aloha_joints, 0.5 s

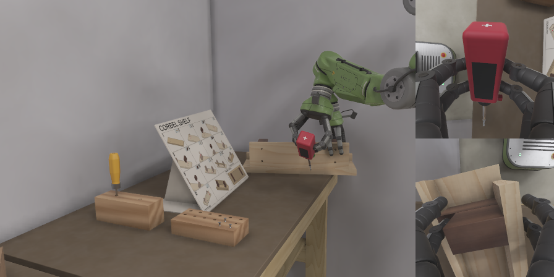R joints 28 -22 56 65 123 136 6, 364 -372 96, -17 -1 -99, -6 100 0, 101, tips 18 -58 147, 18 58 147, -18 59 146, -18 -59 147. L joints -43 -31 72 66 90 153 -28, 377 60 188, 15 40 -90, 98 3 17, 34, tips 18 26 142, 18 -24 143, -18 -25 142, -18 26 143. Torso joints 823. Base. Camera 102 1188 420, 47 -87 -17, -88 -47 -4
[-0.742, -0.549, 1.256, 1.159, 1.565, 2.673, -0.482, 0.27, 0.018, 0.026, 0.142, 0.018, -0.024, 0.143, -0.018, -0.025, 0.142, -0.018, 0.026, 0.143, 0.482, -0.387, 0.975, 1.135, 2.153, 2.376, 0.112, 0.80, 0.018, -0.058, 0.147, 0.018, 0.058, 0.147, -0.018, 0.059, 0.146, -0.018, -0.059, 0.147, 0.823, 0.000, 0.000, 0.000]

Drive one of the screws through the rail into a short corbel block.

[-0.834, -0.345, 0.823, 1.495, 2.032, 2.533, -0.033, 0.15, 0.018, -0.024, 0.114, 0.018, 0.036, 0.083, -0.019, 0.036, 0.094, -0.018, -0.037, 0.081, 0.483, -0.391, 0.986, 1.128, 2.154, 2.375, 0.112, 0.80, 0.018, -0.059, 0.147, 0.018, 0.059, 0.147, -0.018, 0.059, 0.146, -0.018, -0.059, 0.146, 0.822, 0.000, 0.000, 0.000]
